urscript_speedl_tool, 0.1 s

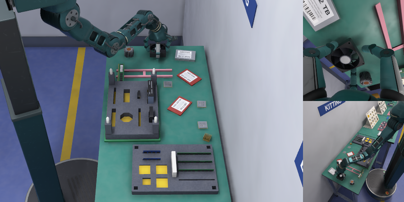R 46 1313 1638, 1 100 0, -87 1 -50, 75, tips 0 -53 152, 28 16 150, -45 26 153. Base. Camera 1351, 1 71 70, 100 -1 0

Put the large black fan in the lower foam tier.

speedl(in_tool([0.001, 0.009, -0.094, 0.00, 0.00, 0.00]), a=5)
rq_move(150)
set_thumb([0.000, 0.000, 0.000])
set_index([0.000, 0.000, 0.000])
set_middle([0.000, 0.000, 0.000])
set_base([0.000, 0.000, 0.00])
